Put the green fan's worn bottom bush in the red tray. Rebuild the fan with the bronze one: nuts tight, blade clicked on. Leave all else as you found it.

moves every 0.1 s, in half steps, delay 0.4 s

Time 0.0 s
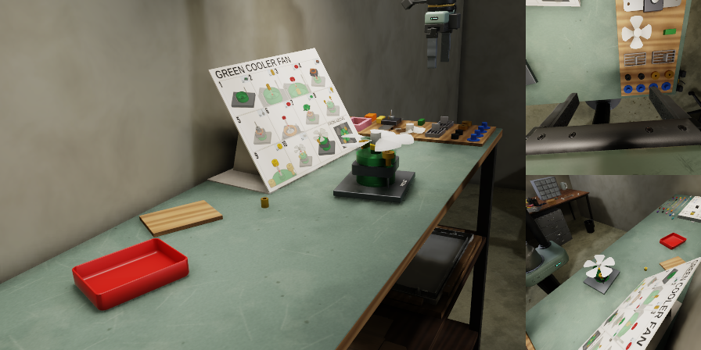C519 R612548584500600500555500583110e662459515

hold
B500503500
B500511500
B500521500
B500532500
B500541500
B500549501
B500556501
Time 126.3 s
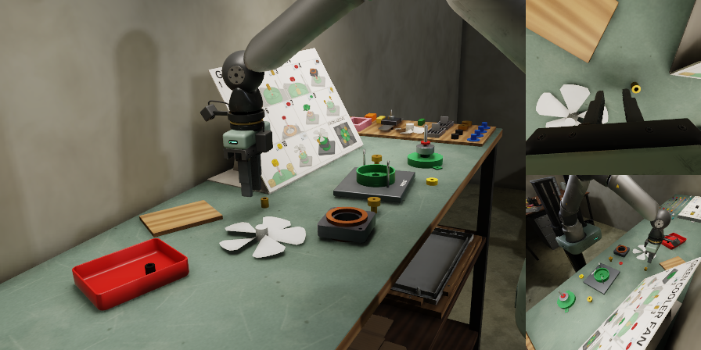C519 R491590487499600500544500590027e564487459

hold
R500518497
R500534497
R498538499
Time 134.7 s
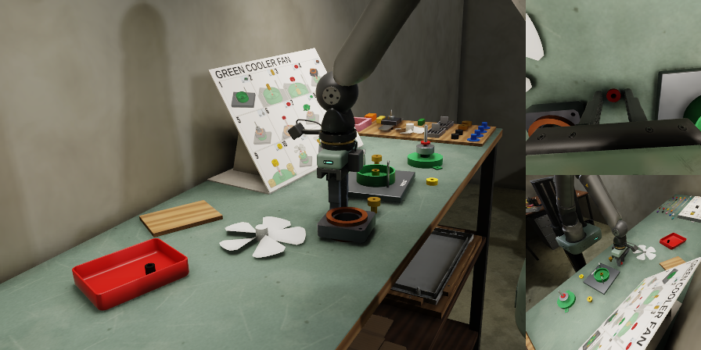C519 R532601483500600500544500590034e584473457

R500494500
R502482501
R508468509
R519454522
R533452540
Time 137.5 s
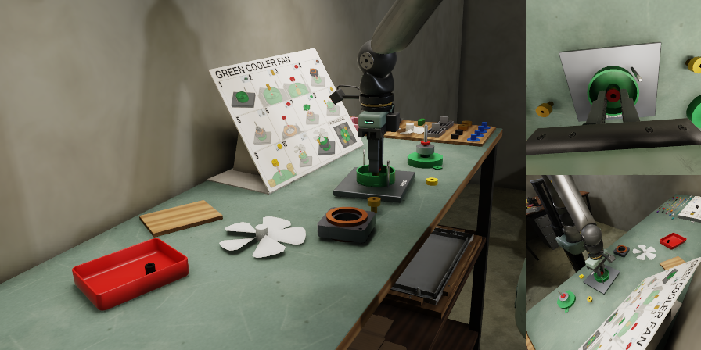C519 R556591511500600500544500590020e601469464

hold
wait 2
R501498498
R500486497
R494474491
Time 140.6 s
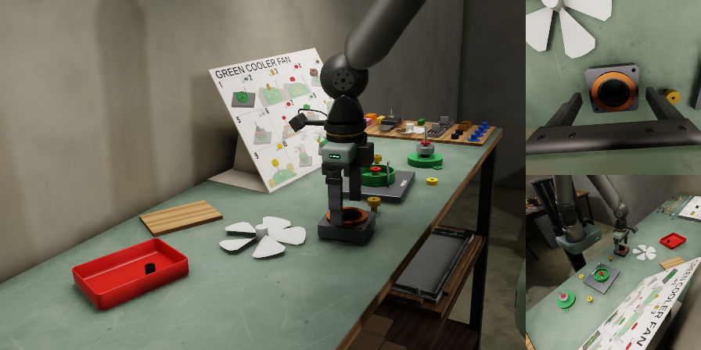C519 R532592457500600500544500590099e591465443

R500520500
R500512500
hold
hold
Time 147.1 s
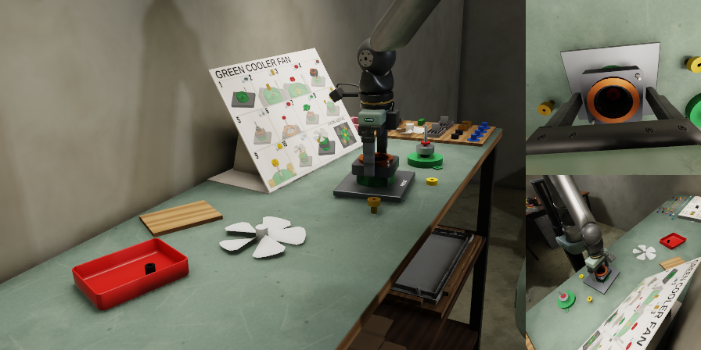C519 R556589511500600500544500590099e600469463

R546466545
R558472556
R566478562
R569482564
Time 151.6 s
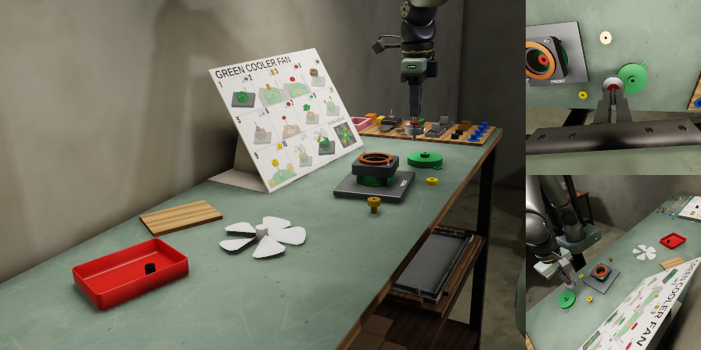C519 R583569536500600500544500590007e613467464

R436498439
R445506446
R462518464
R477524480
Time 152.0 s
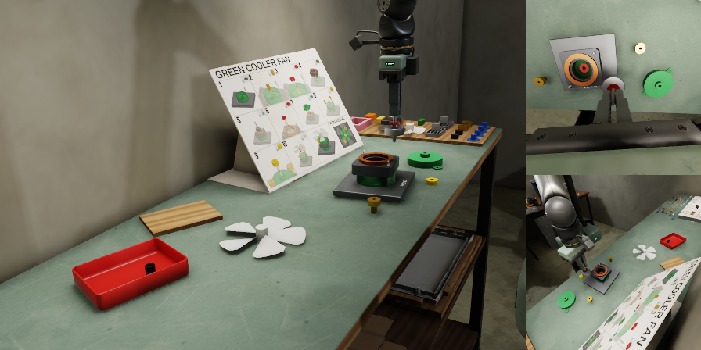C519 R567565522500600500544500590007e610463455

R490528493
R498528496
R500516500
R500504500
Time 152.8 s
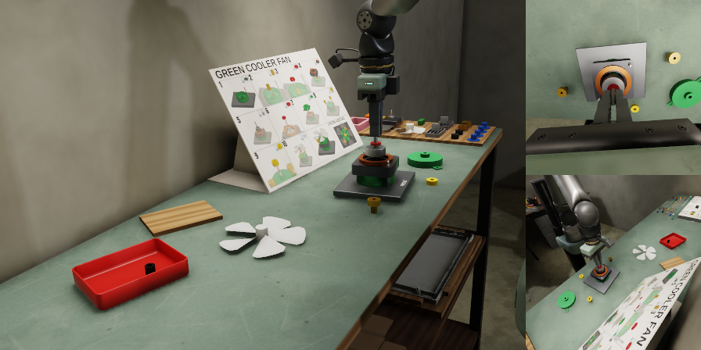C519 R556572511500600500544500590007e605464454

R500502500e506500505
R500506500
R503508500
R501510498
R500510500
R500510500
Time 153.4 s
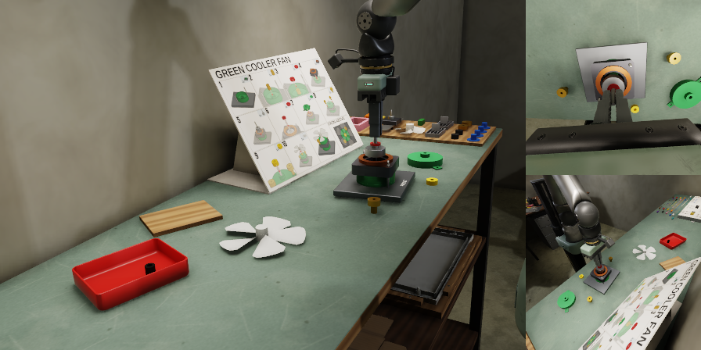C519 R556573511500600500544500590007e606464454

R500510500
R500510500
R500510500
R500510500
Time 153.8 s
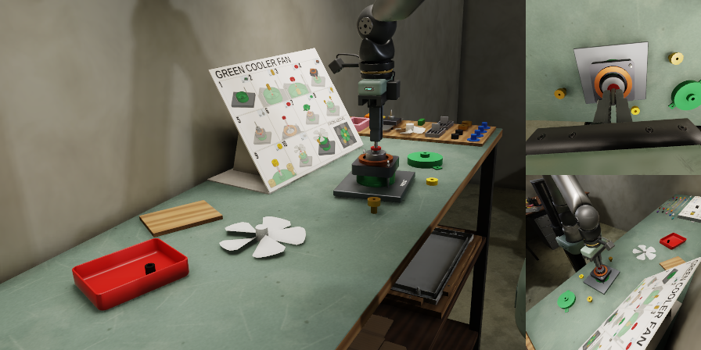C519 R556575511500600500544500590007e605464455

R500510500
R500510500
R500508500
hold
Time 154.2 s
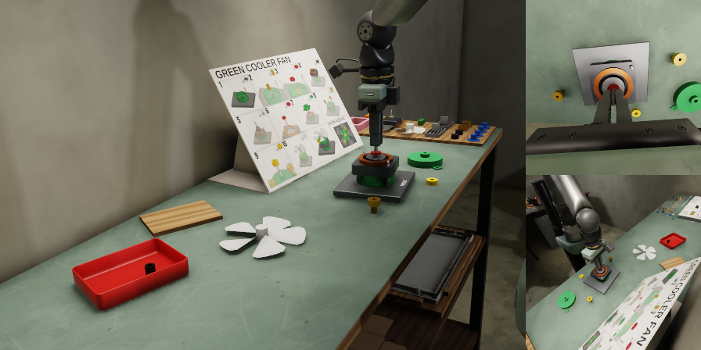C519 R556578511500600500544500590007e605465457

hold
R500502500500500500540
R500500500500500500540
R500498500500500500540
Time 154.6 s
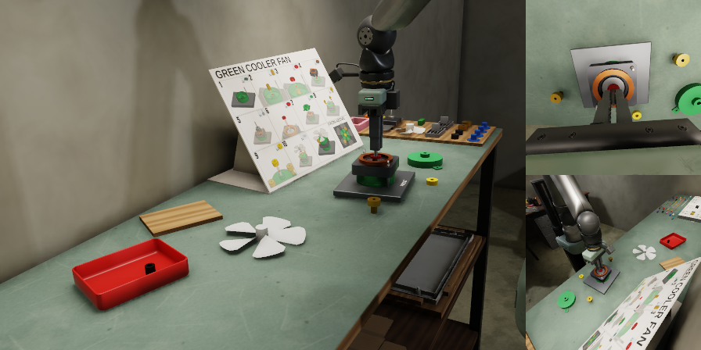C519 R556580511500600500544500590007e604466458

R500494500500500500540
R500482500500500500540
R500468500500500500519
R503456502
R510452507
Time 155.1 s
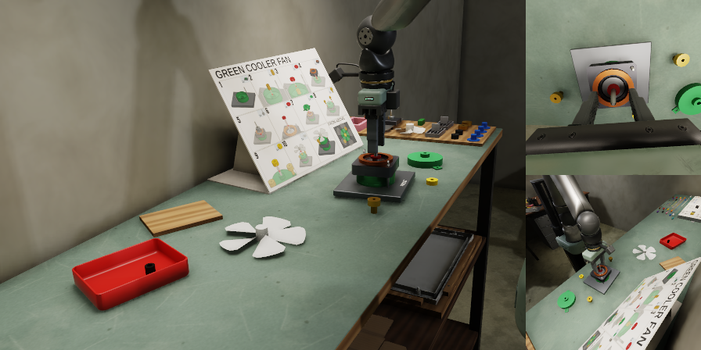C519 R556580511500600500544500590049e604466458

R525464524
R543484542
R561508558
R571524566
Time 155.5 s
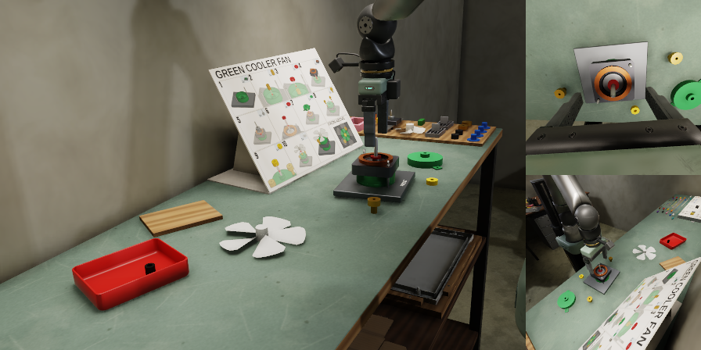C519 R557573511500600500544500590098e606464454

R571536568
R571542568
R571548566
R568552563
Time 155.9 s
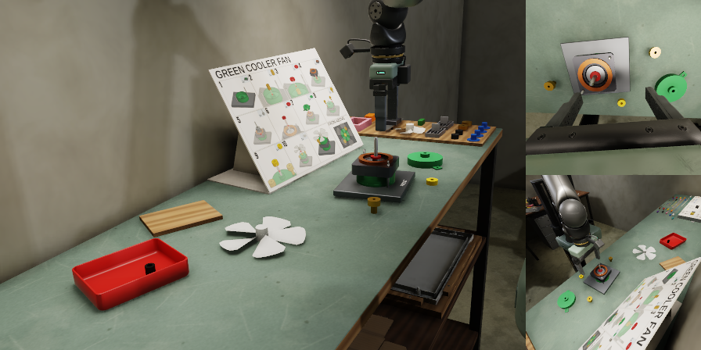C519 R566569520500600500544500590098e609464455

R561556558
R554556551
R538548536
R522538521
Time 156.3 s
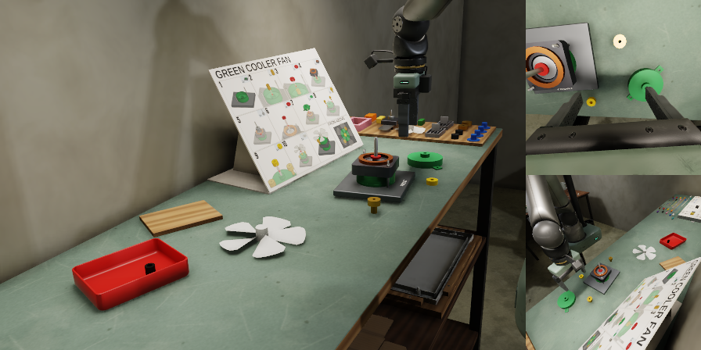C519 R581578535500600499544500590098e611468466

R508522509
hold
hold
hold
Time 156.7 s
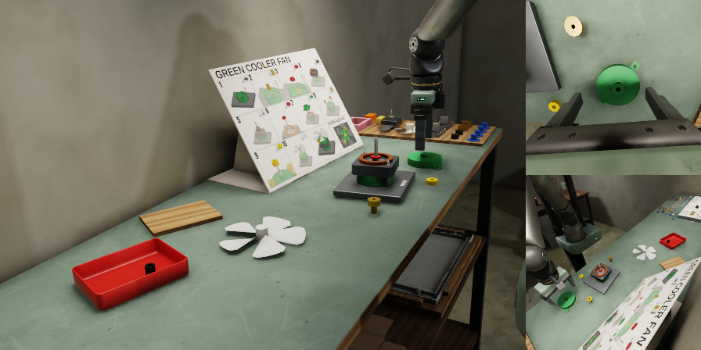C519 R593590546500600499544500590098e614475478

R498516499
R498534499
R500538500
R500532500
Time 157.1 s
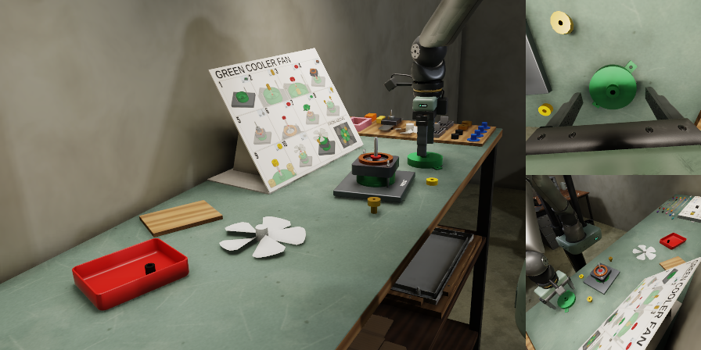C519 R594593547500600500544500590098e614477480

R500518500
hold
hold
hold
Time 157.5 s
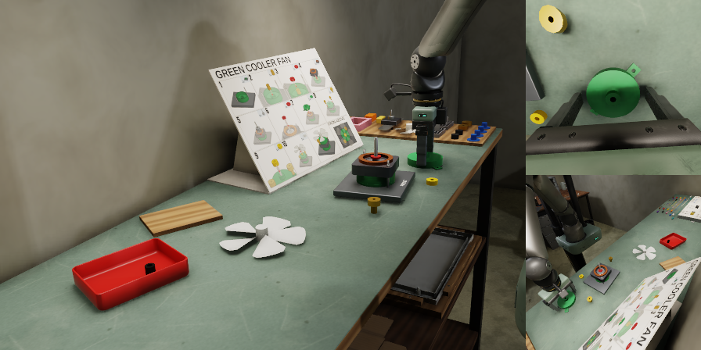C519 R594599547500600500544500590098e613479483

R500500500500500500460
R500500500500500500460
R500500500500500500460
R500500500500500500490
R498498499500500500490
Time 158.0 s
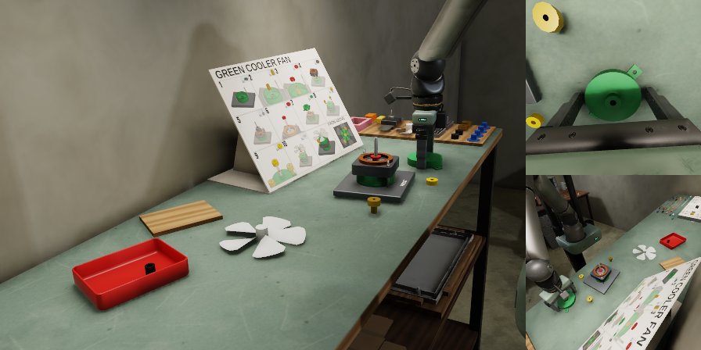C519 R594601547500600500544500590098e613480484

R498488499500500500490
R497474498
R490454490
R480438483
R467430468
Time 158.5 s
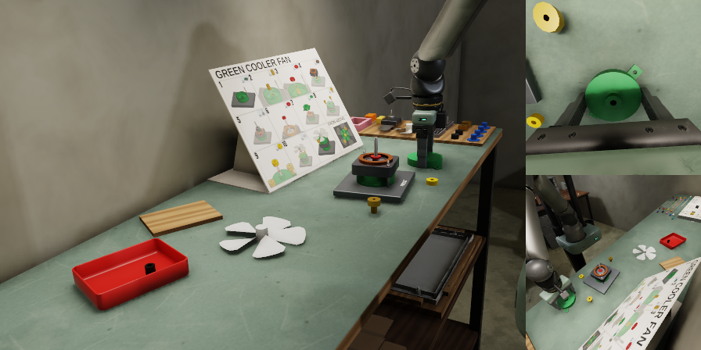C519 R594600547500600500544500590081e613480484

R454430458
R447434450
R444440448
R440446443
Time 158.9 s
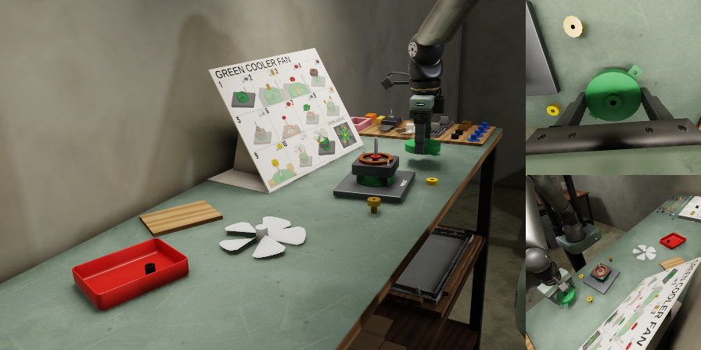C519 R591589544500600500544500590081e613475478

R437452440
R434460438
R434468438
R436482442
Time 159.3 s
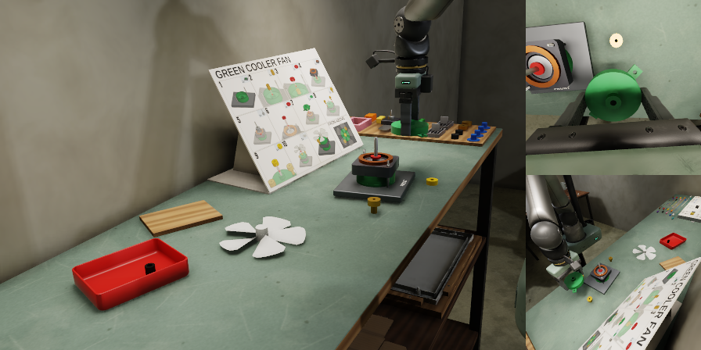C519 R579575532500600500544500590081e611468465

R442498447
R459514462
R475528476
R490534490
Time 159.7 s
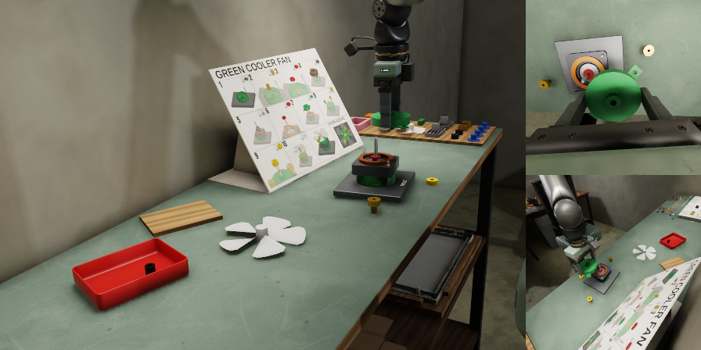C519 R564567519500600500544500590081e609463455

R497532498
R500518500
R500506500
hold
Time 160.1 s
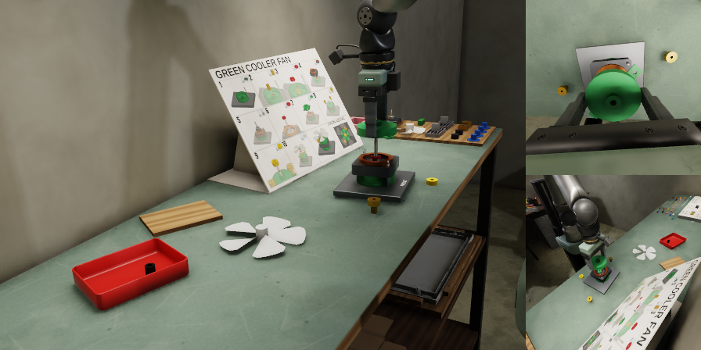C519 R556571511500600500544500590081e606463453

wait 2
R500500500
R500504500
R500508500
R500510500e504502508
R501510498
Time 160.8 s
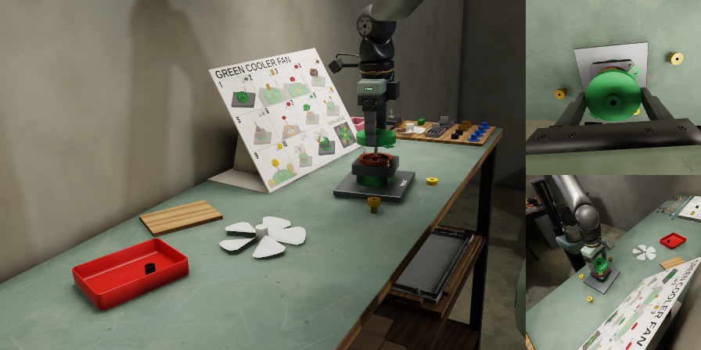C519 R556575511500600500544500590081e604464455

R503510500
R500510500
R500510500
R500510500
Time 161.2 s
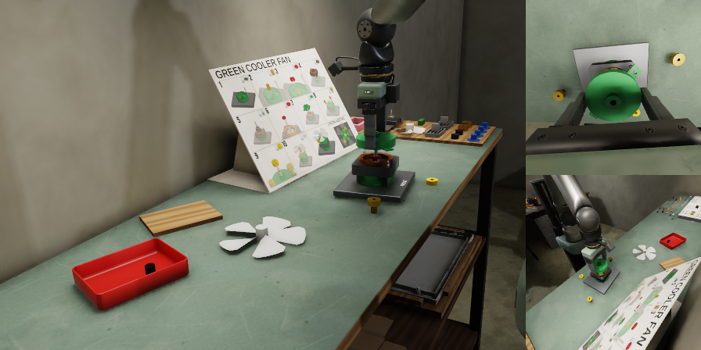C519 R556577511500600500544500590081e605465456

R500510500
R500510500
R500508500
R500508500
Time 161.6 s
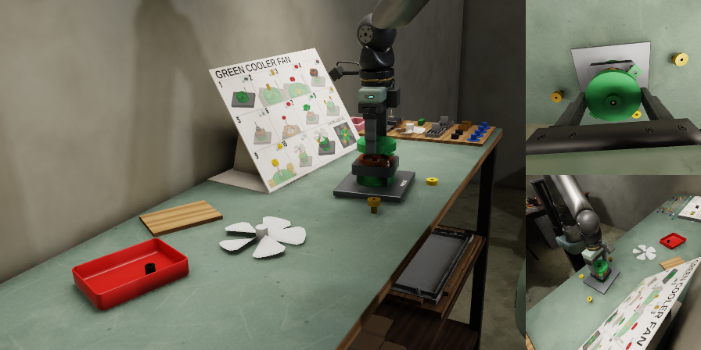C519 R557579511500600500544500590081e604465457

R500510500
R500510500
R500510500
R500510500
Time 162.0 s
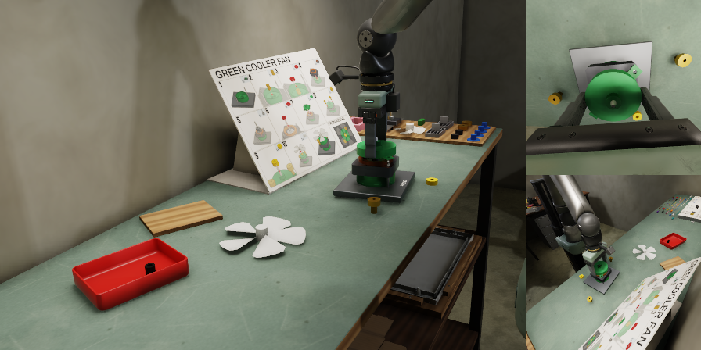C519 R557581511500600500544500590081e604466458

R500510500
R500510500
R500508500
hold
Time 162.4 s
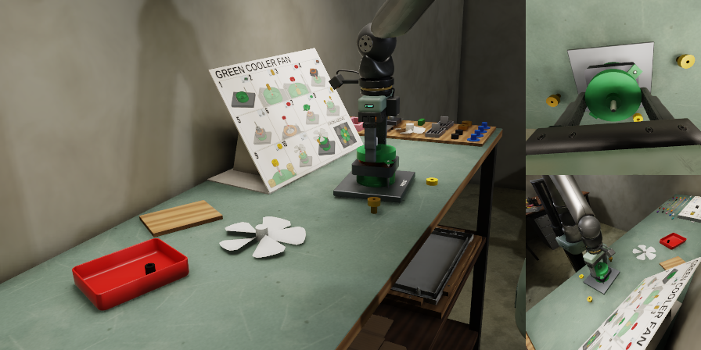C519 R556583511500600500544500590081e603467459

hold
R500502500500500500517
hold
hold
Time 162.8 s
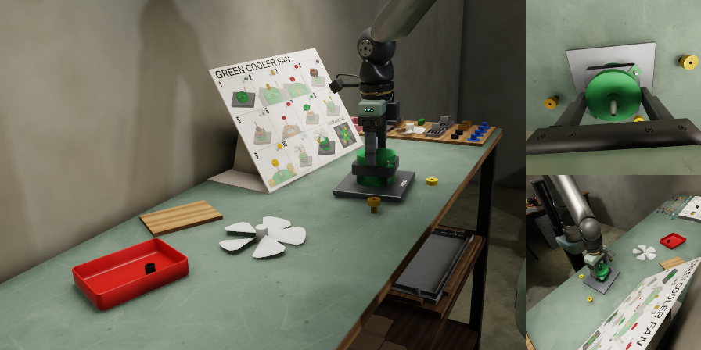C519 R556585511500600500544500590081e602467461

hold
R500490500
R500474500
R500458500
R502446501
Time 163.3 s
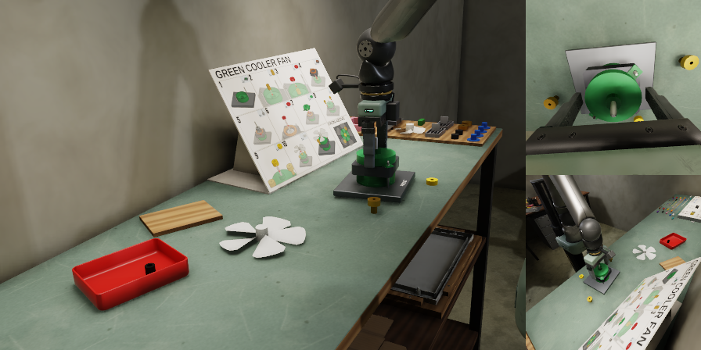C519 R556585511500600500544500590098e602467461

R500442497500496500500
R497446490500486500500
R494458475500476500500
R488472453500470500500
